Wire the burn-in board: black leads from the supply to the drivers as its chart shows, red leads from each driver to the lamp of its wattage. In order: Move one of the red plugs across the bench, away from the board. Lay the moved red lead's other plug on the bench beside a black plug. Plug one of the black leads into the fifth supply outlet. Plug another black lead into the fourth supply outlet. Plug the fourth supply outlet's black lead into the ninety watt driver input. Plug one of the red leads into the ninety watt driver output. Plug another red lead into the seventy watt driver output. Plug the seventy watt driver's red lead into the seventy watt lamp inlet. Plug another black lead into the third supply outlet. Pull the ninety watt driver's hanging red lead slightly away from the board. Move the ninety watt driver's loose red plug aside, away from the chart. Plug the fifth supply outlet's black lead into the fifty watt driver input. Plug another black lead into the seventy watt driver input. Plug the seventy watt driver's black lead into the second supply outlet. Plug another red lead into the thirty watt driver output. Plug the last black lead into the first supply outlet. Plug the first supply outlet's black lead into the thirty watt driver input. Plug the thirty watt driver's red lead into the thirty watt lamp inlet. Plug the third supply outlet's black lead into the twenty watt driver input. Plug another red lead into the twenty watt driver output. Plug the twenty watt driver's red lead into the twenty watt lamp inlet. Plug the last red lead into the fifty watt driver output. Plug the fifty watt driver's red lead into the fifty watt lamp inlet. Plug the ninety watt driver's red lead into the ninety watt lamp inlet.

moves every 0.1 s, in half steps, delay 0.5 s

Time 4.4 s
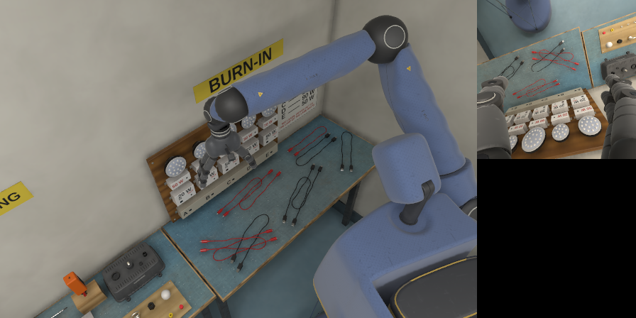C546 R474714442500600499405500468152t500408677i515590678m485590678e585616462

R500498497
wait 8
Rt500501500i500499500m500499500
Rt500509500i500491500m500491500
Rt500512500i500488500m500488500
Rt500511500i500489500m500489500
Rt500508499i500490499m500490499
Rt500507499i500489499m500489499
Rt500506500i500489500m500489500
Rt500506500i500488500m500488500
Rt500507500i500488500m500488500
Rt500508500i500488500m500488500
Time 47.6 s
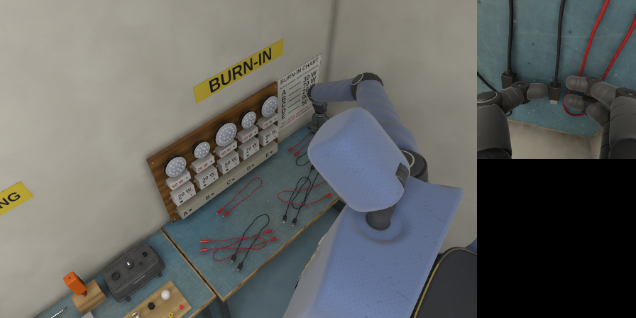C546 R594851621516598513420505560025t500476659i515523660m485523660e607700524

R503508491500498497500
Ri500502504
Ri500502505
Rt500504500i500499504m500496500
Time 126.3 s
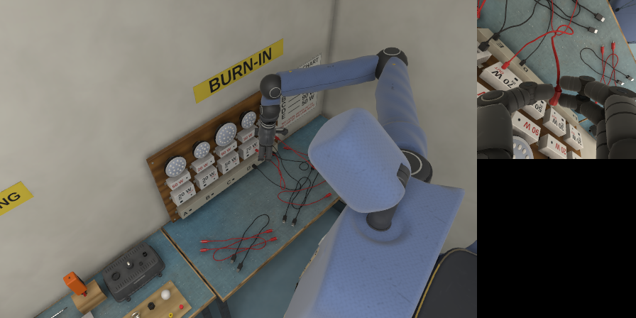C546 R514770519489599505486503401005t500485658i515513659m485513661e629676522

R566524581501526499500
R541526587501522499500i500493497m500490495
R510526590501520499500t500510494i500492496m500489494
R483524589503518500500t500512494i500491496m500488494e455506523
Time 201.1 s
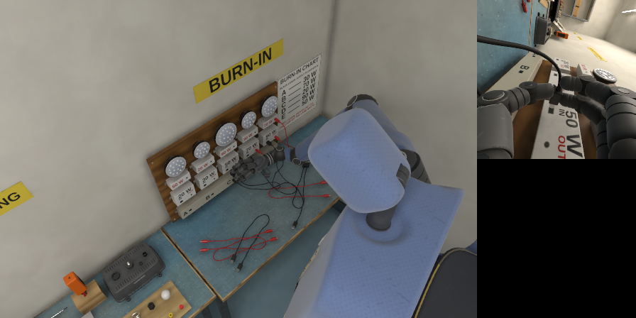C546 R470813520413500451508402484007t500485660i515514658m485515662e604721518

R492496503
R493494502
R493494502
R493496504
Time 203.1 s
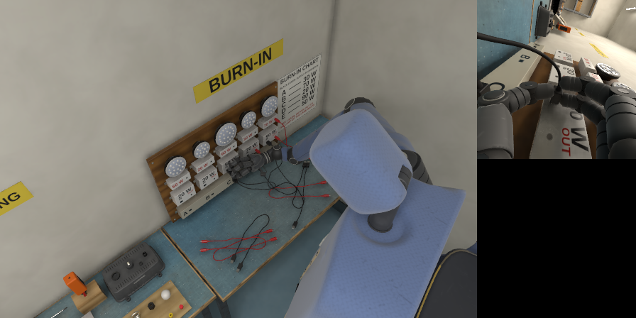C546 R465813525411500454510402481006t500486660i515513658m485515663e601724518

R501494493
hold
hold
Rt500513492i500495498m500484492
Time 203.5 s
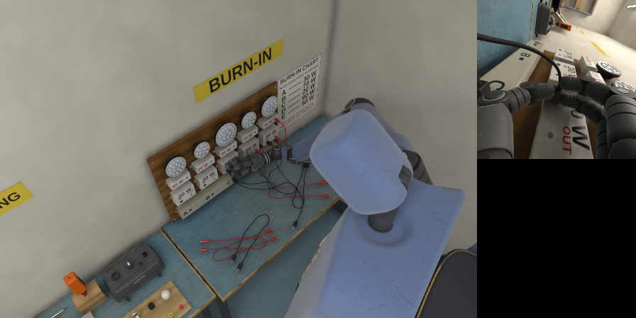C546 R465813525411500455510402481006t500486660i515513658m485515663e601724518

Rt500512493i500496499m500485493
R503494491m500485492
R503494491t500512492
R503494491t500513492i500495498
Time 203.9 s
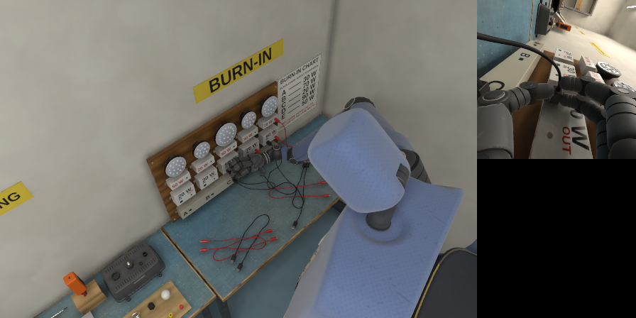C546 R465813525411500455510402481006t500486660i515513658m485515663e602724518

Rt500514491i500493497m500484491
Rt500516489i500492496m500483490
Rm500482490
Rm500483490
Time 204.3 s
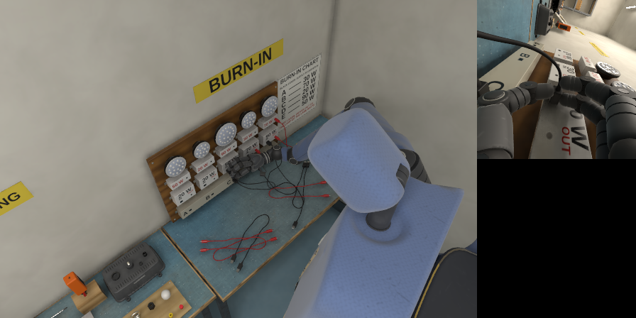C546 R465812524411499454510402481006t500485660i515514659m485514663e602723518

Rt500511492i500495497m500488492
R503494494t500503496i500501500m500496495
Rt500497498i500503501m500502497
R503496494i500504502m500503498
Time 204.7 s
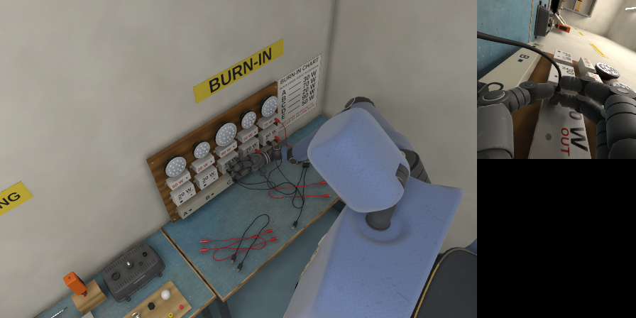C546 R465812524411499454510402481006t500485660i515513659m485514663e602723518

R501496493t500498499m500503499
R498496493501496496500i500502501e483498503
R496496493m500500499
R496494493501496496500i500499500m500499500
Ri500499500
Rt500501500
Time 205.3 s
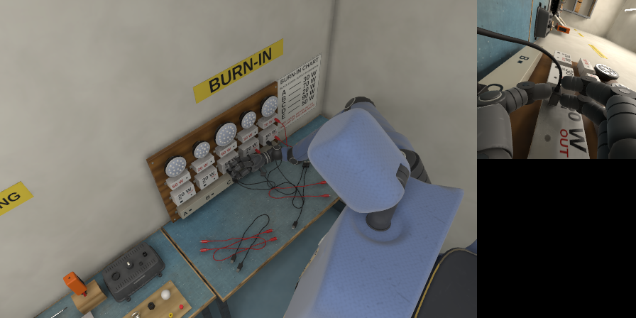C546 R466812523412500453510402481013t500482659i515517660m485517660e602723518

hold
hold
hold
Ri500499500m500499500
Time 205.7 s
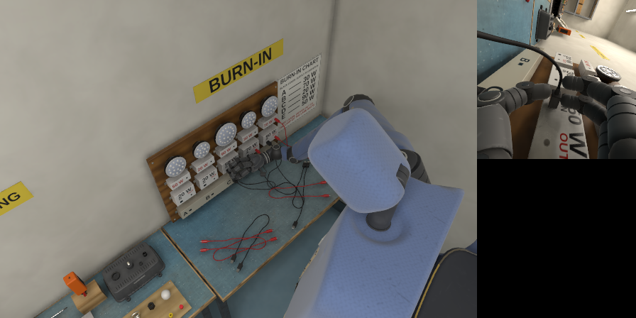C546 R465812522412502452508402481012t500482658i515516660m485516660e601720519

Rt500499500i500495500m500495500
Rt500499500
Ri500495500m500499500
Rt500501500i500495500m500501500
Rt500501500i500494500
hold
Ri500494499
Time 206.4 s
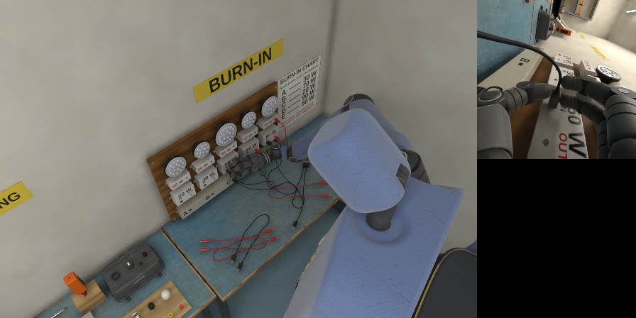C546 R465812523412502452508402481010t500481659i515513660m485514660e601720519

Ri500493499
Rt500504499i500497498m500498499
Rt500506497i500497497m500496498
Rt500508497i500496497m500495498
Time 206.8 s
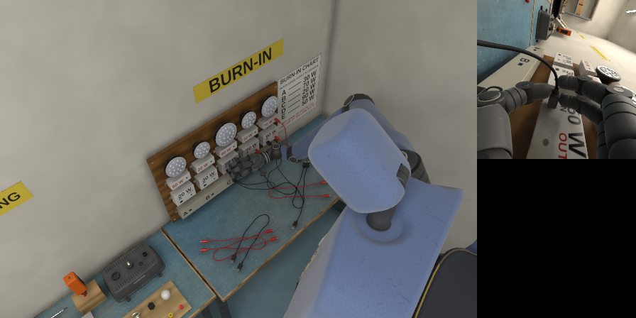C546 R465812523412502452508402481009t500481659i515509661m485515660e601720519

R500496497i500495497
Rt500506497
hold
Rt500506497m500496498
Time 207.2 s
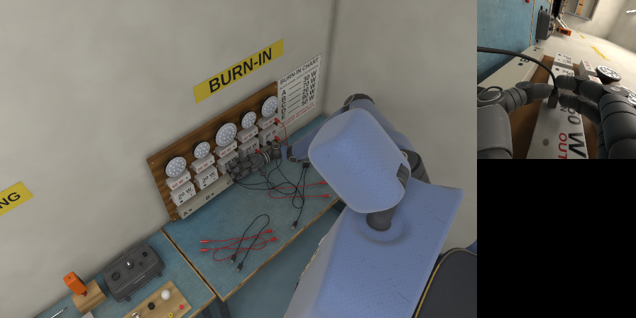C546 R465812523412502452508402481007t500481659i515508661m485514660e601720519

hold
hold
hold
hold
